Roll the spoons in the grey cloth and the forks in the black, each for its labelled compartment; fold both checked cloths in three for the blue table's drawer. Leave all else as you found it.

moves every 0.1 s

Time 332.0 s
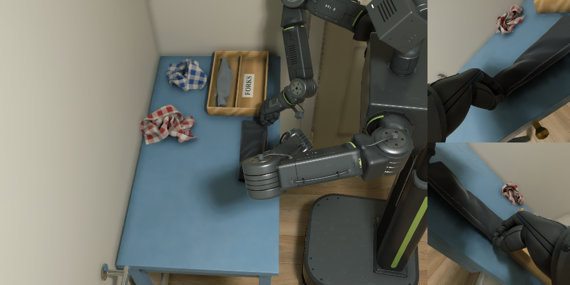C553 R519836517493600501401493509000t514539602i518549605m503545604r489543602l477544592e546745573 L512836467500600500600500491000t513459601i517450605m504453604r489456603l477454592e508751408

R501504499499500495500e503504504 L501504500500500499500
R501505500499500492500e504504504 L502505500500500497500
R501505500499500492500e504502506 L502505499
R502503499499500493500t501508497i500491497m501499500r500501500l500501500e504504505 L502503499499500497500t501494497i500509497r500499500l500499500
Rt500497501i500497499m500503501r500505500l500505500 L502501499499500498500t500505501i500503499m500498501r500495500l500496500
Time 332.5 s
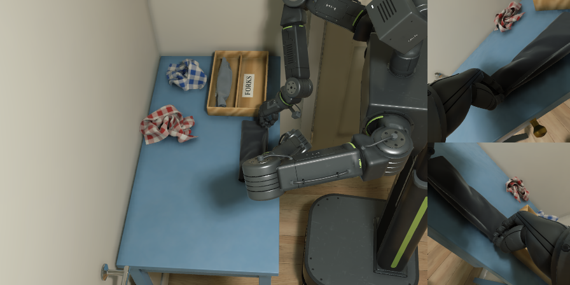C553 R519838517503600500400503509000t514539602i518549605m503545604r489543602l477544592e547747575 L512838467503600500600497491000t513460601i518450605m504453604r489456603l477454592e508752407

R502500500500500497500t499489502i500502500m500506501r500506500l501506500e505506506 L502500500500500498500t499512503i500499500m499496501r500493500l500493500
Rt499489502m500505501r500507500l500506500e505507506 L502500500500500498500t499513503i500498500m499496501r500493500l500496499
R501499500500500498500t499486502i500506501m500507501r500507500l500507500e506508507 Lt499514503i500495501m500495501r500494500l500495500
Rt500494501i500503500m500503500r500504500l500505500e505507506 Lt500506501i500497500m500497500r500497500
Rt500494500i500505500m500505500r500506500l500507500 L501499499500500499500t500506500i500495500m500495500r500495500l500494500
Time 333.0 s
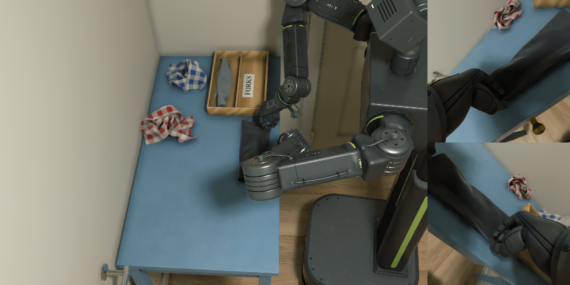C553 R520838517506600500401506509015t513525605i518553605m503553605r489552602l477554592e549749577 L513838467505600499599495491015t512475605i518447605m503447605r489447602l477446592e508751407

R501498500t500499500i500502500m500502500r500503500l500503500e505506505 Lt500501500i500498500m500498500r500498500l500497500
Rt500495500i500506500m500506500r500506500l500506500e506508506 L501498500500500499500t500505500i500494500m500495500r500494500l500494500
R502498499t500498500i500503500m500503500r500502500l500502500 L501497500t500502500i500498500m500498500r500498500l500497500
R501496500t500494500i500506500m500506500r500506500l500506500 L501495500t500506500i500494500m500494500r500494500l500494500
R500493500t500498500i500502500m500502500r500502500l500502500 L500492500t500502500i500498500m500498500r500499500l500498500
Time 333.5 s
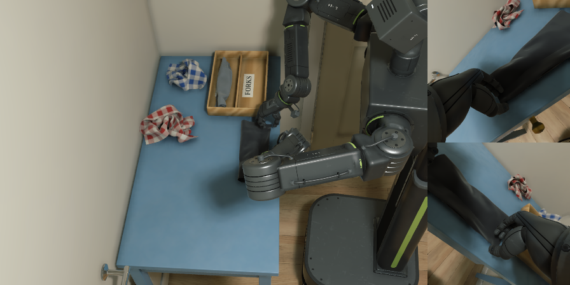C553 R520837517507600500401507509025t513521604i518558605m503558605r489558602l477560592e551752579 L513837467507600499599493491025t512479605i518442605m503442605r489442603l477440592e509750407

R498488500500500501500t500493500i500506500m500506500r500506500l500506500 L498489500500500501500t500506500i500494500m500494500r500494500l500494500
R497485500500500502500t500498500i500502500m500502500r500502500l500502500 L497486500500500502500t500502500i500499500m500499500r500499500l500498500
R496486500500500503500t500493500i500506500m500506500r500506500l500506500 L496486500500500503500t500507500i500494500m500494500r500493500l500493500
R495489500t500498500i500502500m500502500r500502500l500502500 L495488500t500502500i500499500m500498500r500498500l500499500
R490493500500500502500t500493500i500506500m500506500r500506500l500505500 L491493501500500502500t501507500i500493500m500493500r500493500l500494500
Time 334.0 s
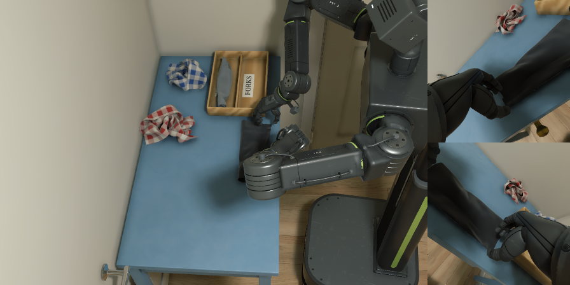C553 R518832517504600500400504509038t512514604i518565605m503565605r489565602l477567592e552749580 L511832467504600499600496491037t512486605i518436605m503436605r489435603l477433592e509747406

R485497501500500502500t500498500i500502500m500502500r500502500l500502500 L487497502500500502500t501501500i500498500m500499500r500499500l500499500e500495500
R478500502500500502500t500494500i500506500m500506500r500506500l500506500 L481500504501500502500t500506500i500493500m500494500r500494500l501496500e500496501
R472501503500500502500t500498500i500502500m500502500r500502500l500502500 L476501505501500502500t500502500i500498500m500499500r500499499l500499500e500497501
R469501503500500502500t500494500i500506500m500506500r500506500l501505500 L474502506501500502500t500506500i500494500m500494500r500494499l500496500e500499503
R469501503t500498500i500502500m500501500r500502500l501501500 L474502506500500502500t500502500i500499500m500498500r500498500
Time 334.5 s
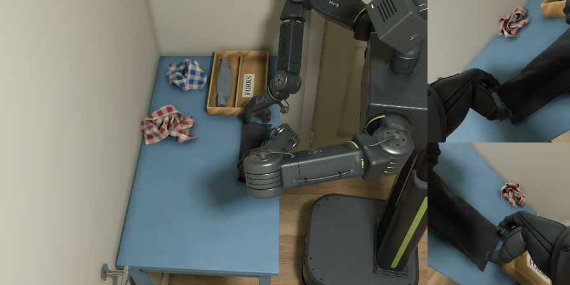C553 R508832518502600500400502509049t512509604i518570605m503570605r489570602l477572592e550748578 L503832469502600500600498491048t513491605i518430605m503431605r489430602l477429592e509746406

R474501503500500502500t500494500i500506500m500505500r500506500l501503499 L478502505500500502500t500506500i500494500m500494500r500494500l500496499
R480500502m500504500l500503499 L484500504i500496500l500497499
R489500501 L491500502l500497499
Ll500499500
hold
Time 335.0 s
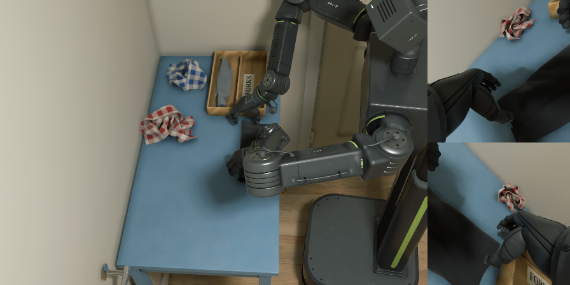C553 R500832519500600500400500509060t512503605i518576605m503576605r489576603l477577591e549748577 L496832470500600500600500491059t512496605i518425605m503425605r489425602l477424591e509746406

Ll500499500
hold
hold
R501504500 L501504500
R501509499 L501509500
R501517499 L501516500
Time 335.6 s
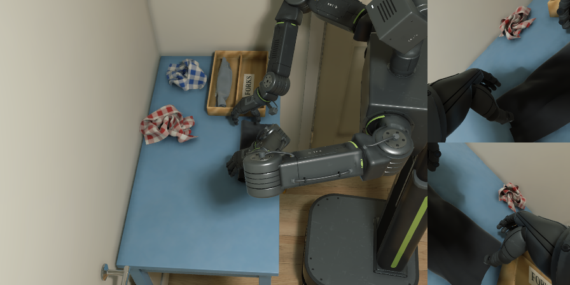C553 R500834519500600500400500509060t512503605i518576605m503576605r489576602l477577591e549749576 L496834470500600500600500491059t512497605i518425605m503425605r489424602l477423591e509747407

R501521500 L501521499e498514507
R501521500 L501521499
R501516500 L501517499
R501510500 L501510500
hold
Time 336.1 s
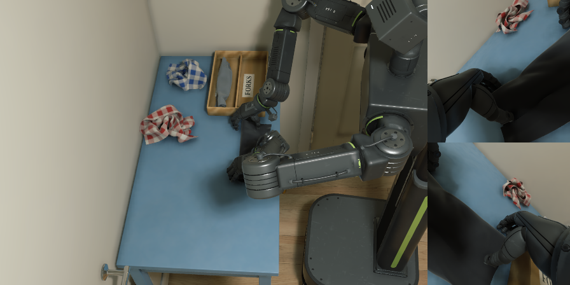C553 R500841519500600500400500509060t512503605i518576605m503575605r489576602l477577591e548754575 L496841470500600500600500491059t512497605i518425605m503425605r489424602l477423591e508752409

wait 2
Rt500502500i500497500m500497501r500498500l500498501 Lt500498500i500502500m500502500r500502500l500502501
Rt501506500m500499500r500494500l500495501 Lt500497500m500501500r500505500l500505501
Rt501513500i499494500m500496500l500495501 Lt501490500i500505500m500503500
Rt501521498i499490500m500494500r500495500l500496500 Lt501481499i499509500m500506500r500504500l500504500
Rt501523497i499489499m500492499r500496500l500497500 Lt501482499r500503500
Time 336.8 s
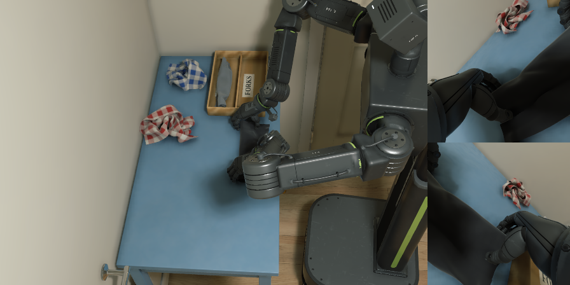C553 R500841519500600500400500509047t513512604i517570605m503572605r489570602l477572592e548754575 L496841470500600500600500491050t512490605i518429605m503427605r489429602l477428592e508752409

Rt501516497i500491499m500492499r500494500l500495500 Lt501479497i500512499m500508500r500505500l500504500
Rt500501500i500495500m500494500r500491500l500492500 Lt501490498m500508500r500509500l500508500
Rt499492502r500491500l500491500 Lt500503500i500505500r500510500l500509500
Rm500498501 Lt499510501m500504500r500509500l500509500
Rl500496500 Lt499509502m500503501r500506500
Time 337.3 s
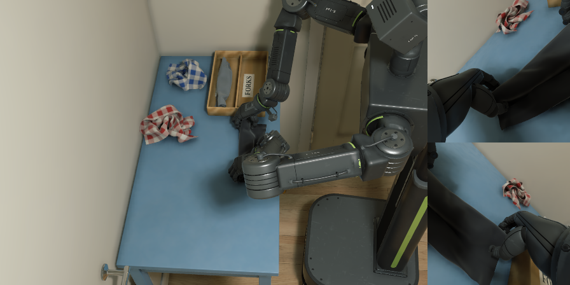C553 R500841519499600500400500509031t513521604i517565605m503564605r489560603l477561592e548754575 L496841471500600500600500491028t513478603i517439605m503437605r489440602l477438592e508752409

Rt500497501i501498500l500499500 Li500499500m500501500r500502500l500502500
Rt500495500i501500500m500501500r500504500l500504500 Lt500505501i500497500m500498500r500496500l500496500
Rt500492500i500503500m500504500r500508500l500508500 Lt500507500i500495500m500495500r500490500l500491500
Rt500491500i500504500r500509500l500508500 Lt500508500i500494500m500495500r500490500l501491500
Rt500492500i500504500m500504500l500506500 Lt500508500m500496500l500493500
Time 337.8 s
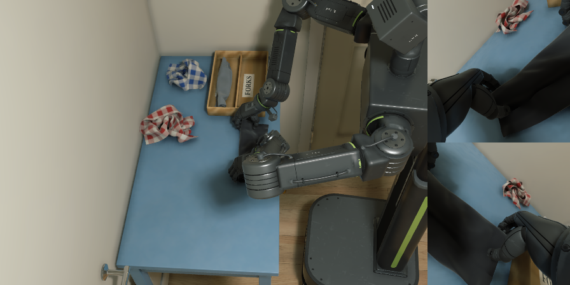C553 R500841519500600499400500509039t512514604i517565605m503566605r489566603l477567592e548754575 L496841471500600500600500491039t513486604i517435605m503434605r489435602l477433592e508752409

Rt500494500i500504500m500503500 Lt500506500i500496500
Ri500504500 Lt500505500m500497500
Ri500504500m500502500
Rt500504500i500499500m500500501r500495500l500496500 Lt500497500i500501500m501500500r500505500l500504500
Rt501513499i500494500m500497500r500494500l500494500 Lt501488499i500505500m500503500r500506500l500506500
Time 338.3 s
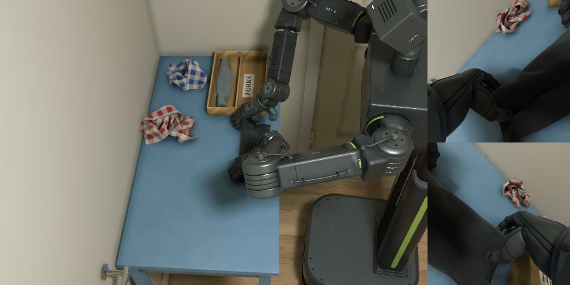C553 R500841519500600500400500508046t512509604i517568605m503568605r489568603l477569592e548754575 L496841470500600500600500491047t512491604i517432605m503431605r489433602l476431592e508752409

Rt502521497i500489499m500495499 Lt501480498i500509500m500505500
Rt502522496i500488498m500494499r500497500l500496500 Lt502477496i500511499m500506499
Rt501517496i500489498m500493499r500496500l500496500 Lt501482496i500512498m500507499r500503500l501503500
Rt500506499i500493499m500495500r500494500l500494500 Lt501491497i500510498m500506499r500505500l501505500
Ri500496500m500495500r500494500l500494500 Lt500497500i500507499m500505500r500506500l500507500
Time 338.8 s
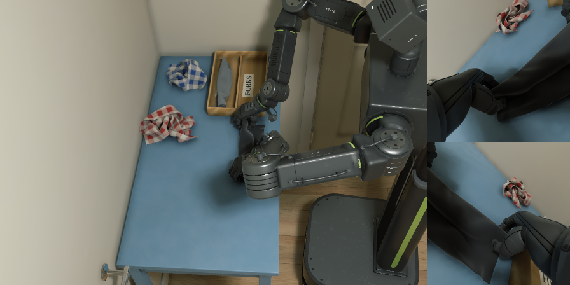C553 R500842519500600500400500509011t514534600i517554603m503561604r489560603l476561592e548755575 L496842470500600500600500491011t514466600i517444604m503440604r489440602l477438592e508752409

Rt499496502i500499501r500494500l500495500 Lt499503502i500502501r500506500l500506500
Rt500499501i500498500m500496500l500496500 Lt499501501i500502500m500503500
Rt500499501i500499500r500497500l501497500 Lt500501501m500503500r500504500l500504500
Rt500506498i500495499m500496500r500497500l501497500 Lt500494498i500505499m500504500
Rt500508498i500495499
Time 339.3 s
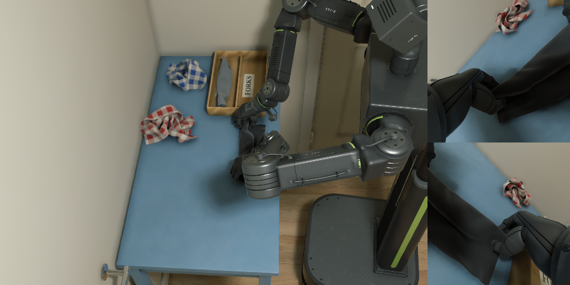C553 R500841519500600500400500509008t514533602i517552604m503555604r489553603l477555592e548754575 L496842470500600500600500491008t514467602i517448604m503445604r489447602l477445592e508752409

Rt501510497i500493499m500496500r500498500l500498500 Lt501491497i500506499m500504500r500502500l500502500
Rt501508497m500496499r500498500l500498500 Lt501491497i500506498m500504499r500503500l500502500
Rt501508497i500493498m500496499r500497500l500497500 Li500506498m500504499l500503500
Rt501509497m500496500l500497500 Lt501492497m500504499r500502500
Ri499492498m500496500r500497500 Li499507498r500502500
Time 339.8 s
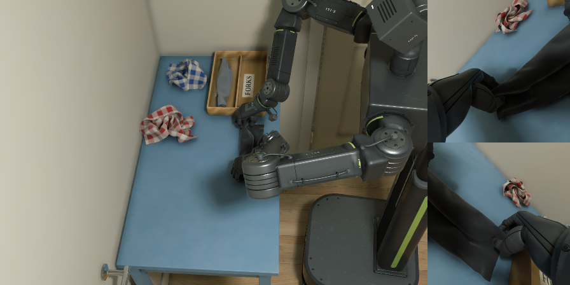C553 R500841519500600500400500509001t514537601i518549604m503551604r489549603l477550592e548754575 L496842470500600500600500491001t514463601i518450604m503449604r489450602l477449592e508752409

Rt501509496l500498500 Lm500504499l500502500
Rt501510496i499491498m501495499r500498499l500498500 Lt501491497i499508498
Ri500490497r500498499l500498500 Lr500501500
R501501500t501512495r500498500l500498500 Lt501490496m500504499r500501500
Ri499490496m500495498r500498500l500498500 Li500509497r500502500l500501500
Ri499490496 Lt501489495m501505499l500502500
hold
Li500510497
Lr500501500
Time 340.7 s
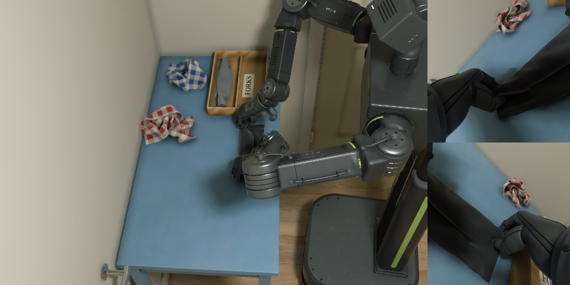C553 R500841519500600500400500509000t514536602i518548605m503550605r489545602l477546592e548754575 L496841470500600500600500491000t514463602i518450605m504450605r489454602l476453592e508752409

hold
Lt501488495m500505498
hold
R501499500 L501499500
R500497499e502503502 L500496499r500501500l501501500
R500492499e504503504 L499492499
R499487499e505502505 L499487499i499511496
R498483499 L499484499
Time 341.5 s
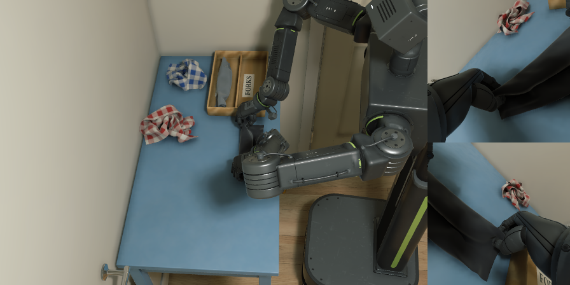C553 R500839519500600500400500509000t514536602i518548605m503550605r489545602l477546592e549755576 L496839470500600500600500491000t514463602i518450605m504451605r489455602l477454592e508750408

R497481499 L498481499t501487494
R495478498t501513494 L494478498m500505498
R491474497 L491473496
R486468495 L486469495e504475489
R482466493 L482466494
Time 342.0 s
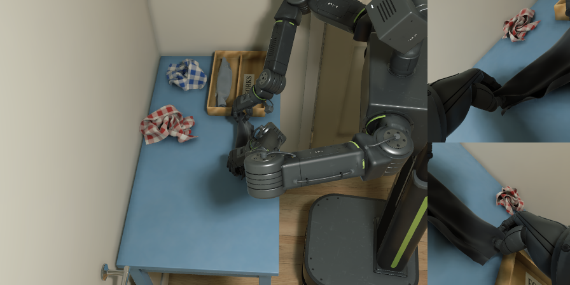C553 R496828518500600500400500509000t514536602i518548605m503550605r489545602l477546592e549750577 L492828469500600500600500491000t514463602i518450605m504451605r489455602l477454592e509744404

R479467493 L479468493
R478472493 L478472493
R477480494 L476480493e505493487
R475486494 L475486494e504501487
R473491494 L474491494e502506491
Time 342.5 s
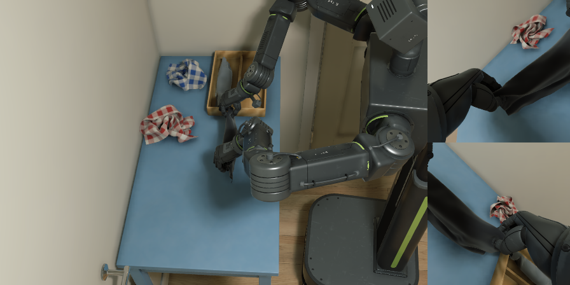C553 R486819515500600500400500509000t514536602i518548605m503550605r489545602l477546592e546743573 L482819466500600500600500491000t514463602i518450605m504451605r489455602l477454592e512737399

R473493494 L474493494e501504495
R478495496 L478495495
R484496497 L483496497
R491497498 L491497498
hold
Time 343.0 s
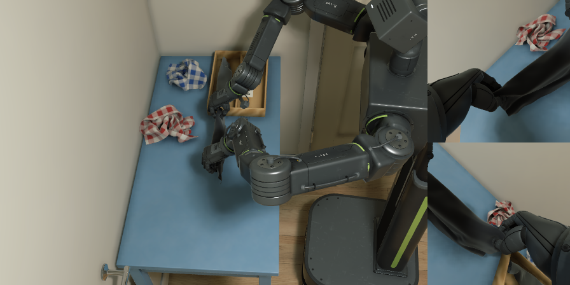C553 R478817513501600500400501509000t514536602i518548605m503550605r489545602l477546592e542742568 L474817465500600500600500491000t514463602i518450605m504451605r489455602l477454592e512738397

R500499500
hold
hold
hold
hold
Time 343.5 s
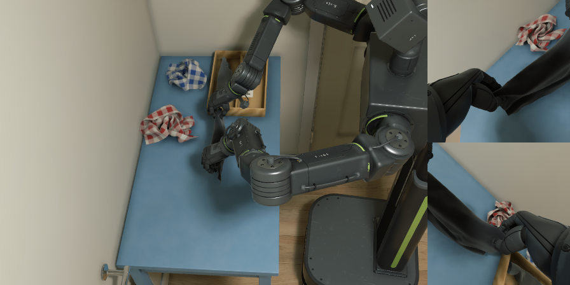C553 R478817513500600500400500509000t514536602i518548605m503550605r489545602l477546592e542742568 L474817465500600500600500491000t514463602i518450605m504451605r489455602l477454592e512738397

hold
hold
hold
hold
hold
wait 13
